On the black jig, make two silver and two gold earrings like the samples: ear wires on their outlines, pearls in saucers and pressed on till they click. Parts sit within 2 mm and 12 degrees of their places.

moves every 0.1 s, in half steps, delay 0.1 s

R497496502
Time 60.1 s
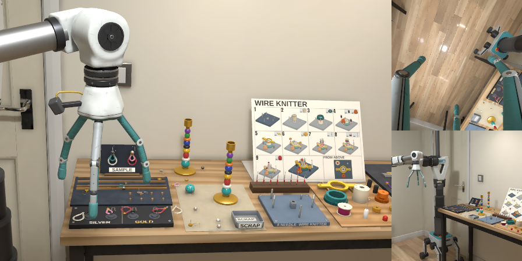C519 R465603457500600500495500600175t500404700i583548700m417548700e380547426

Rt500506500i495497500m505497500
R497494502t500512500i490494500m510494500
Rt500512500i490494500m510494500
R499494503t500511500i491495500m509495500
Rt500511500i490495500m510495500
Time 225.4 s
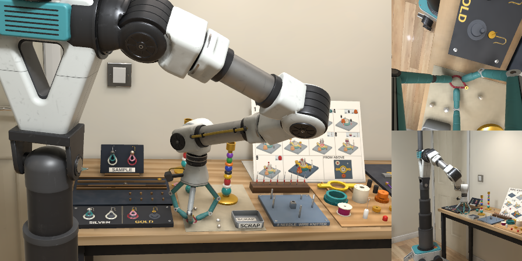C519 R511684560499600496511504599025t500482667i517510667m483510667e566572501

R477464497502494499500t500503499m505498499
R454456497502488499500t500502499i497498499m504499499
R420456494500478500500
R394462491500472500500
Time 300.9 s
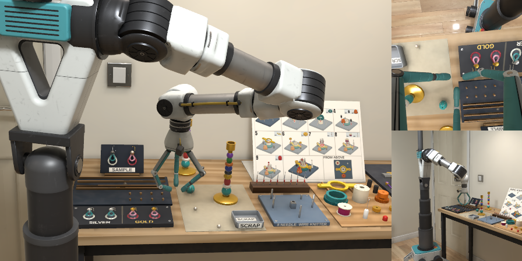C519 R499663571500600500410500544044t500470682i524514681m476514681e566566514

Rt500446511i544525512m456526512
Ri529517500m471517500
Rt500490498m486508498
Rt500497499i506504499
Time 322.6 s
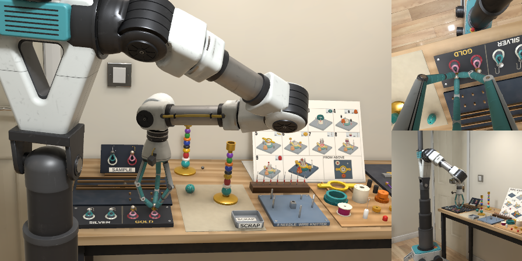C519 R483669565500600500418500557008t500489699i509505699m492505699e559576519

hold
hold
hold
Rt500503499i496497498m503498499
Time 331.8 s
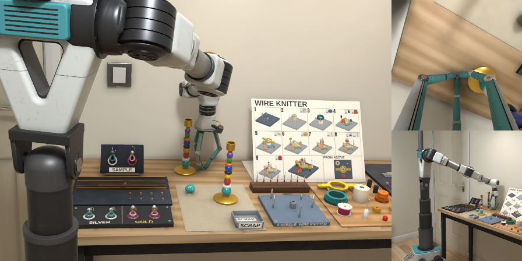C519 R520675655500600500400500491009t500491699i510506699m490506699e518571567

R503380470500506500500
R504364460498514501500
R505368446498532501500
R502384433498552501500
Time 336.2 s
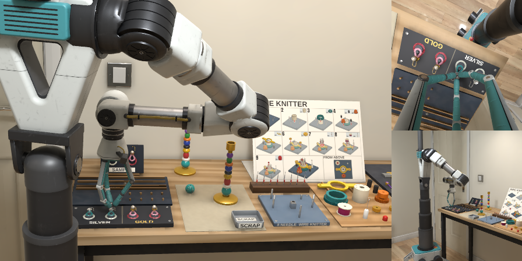C519 R453668560500600500400500498008t500491699i510505699m490505699e541587537

R499514498t500504499m505498498
hold
Ri494498498
hold
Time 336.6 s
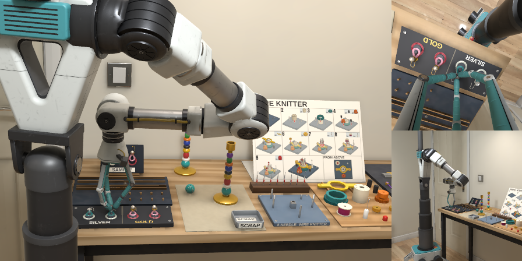C519 R453670560500600500400500498008t500492699i510505699m491505699e541588537

hold
hold
Rt500502500i496498499m504498499
Rt500501500i499499500m501500500
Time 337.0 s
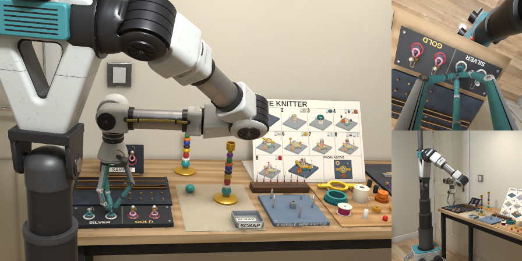C519 R453670560500600500400500498008t500492699i510506699m490505699e541588537

Rt500499500i501500500m499500500
Rt500499500i501501500m499501500
Rt500498500i502501500m498501500
hold
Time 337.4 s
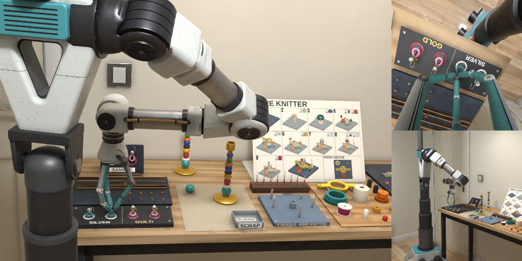C519 R453670560500600500400500498010t500490699i511506699m489506699e541588536

Rt500497500
Rt500497500
R496496498
R496486498
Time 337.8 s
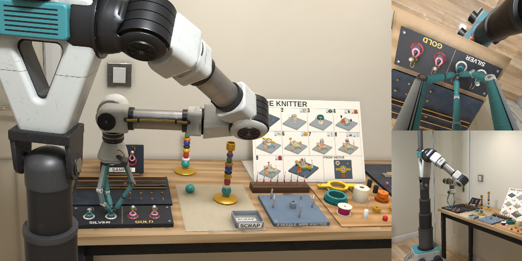C519 R453670560500600500400500498015t500487699i513507700m488507699e541588536

R495480499t500504500i496498500m503499500
R495482499t500505500m504498500
Rt500505500i495498500
Rt500505500i495498500m504498500
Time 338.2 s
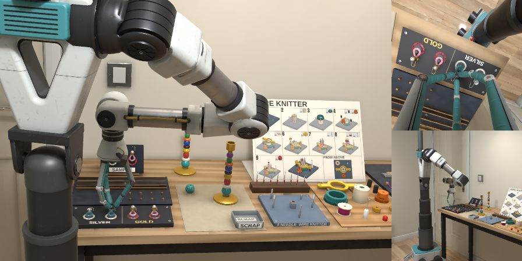C519 R453668560500600500400500498009t500490699i510505700m490506699e541588537

Rt500505500i496498500m504498500
Rt500505500i496497500
R499500498i496497500m504498500
R499506498t500501500i499499500m501499500
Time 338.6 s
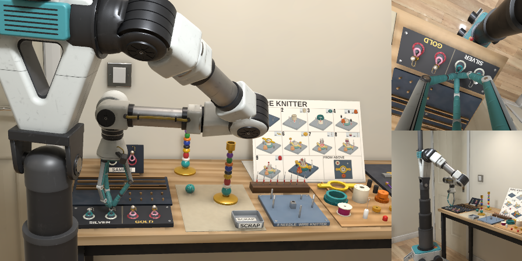C519 R453668560500600500400500498000t500495700i506504700m494504700e541588537

R499514498t500509496i490493495m510494496
R497520499
R497524499t500509497
R499524498499500498500i489494496
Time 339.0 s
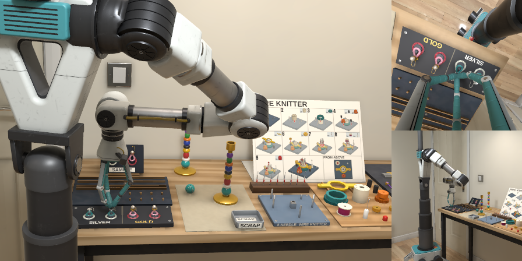C519 R453668560499600500400499498000t500495699i506503700m495503699e541588537

hold
hold
hold
hold
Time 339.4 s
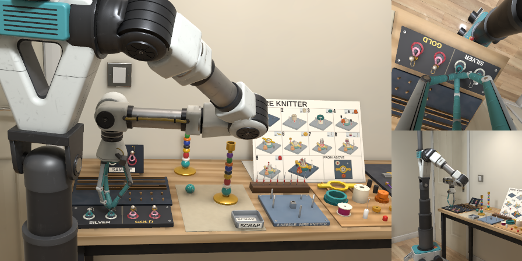C519 R452669560500600500400500498000t500495699i506504699m495504699e540588537

hold
hold
hold
hold
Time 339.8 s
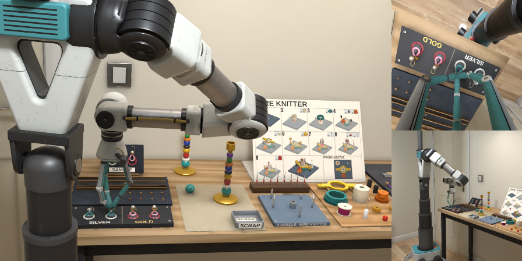C519 R452669560500600500400500498000t500495699i506504699m495504699e540588537

hold
hold
hold
hold
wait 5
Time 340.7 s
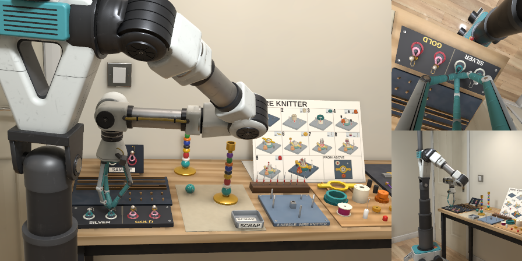C519 R452669560500600500400500498000t500495699i506504699m495504699e540588537

hold
hold
R501506497
R501490497
R499474498
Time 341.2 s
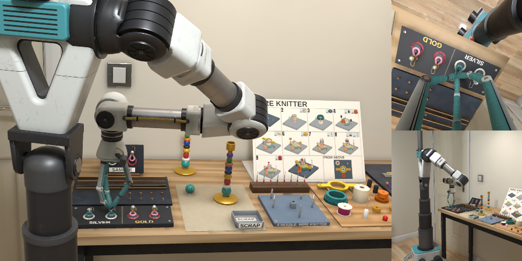C519 R453669560500600500400500498000t500496699i506504699m495504699e540588537

R499460503
R500458528500504500500
R502466562500506500500t500509497i488492495m511493496
R505480602500510500500t500510496i487492494m512492495
